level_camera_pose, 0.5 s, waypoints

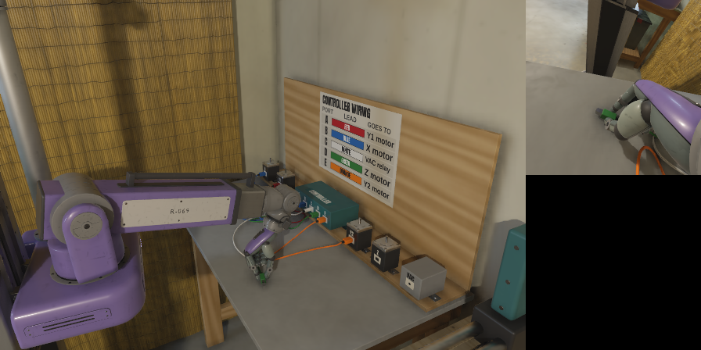R -28 699 914, 18 94 -28, -98 16 -8, 0, tips 16 39 121, 16 62 122, 6 34 83, -8 30 74, -17 31 65. Base. Camera 716, -2 39 92, 100 4 0
R493675479518594472402516492000t500500500i500500500m500500500r500500500l500500500 B500500500

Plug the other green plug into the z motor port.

R493672479t503518492i502482495m501498492r500498493l501499493
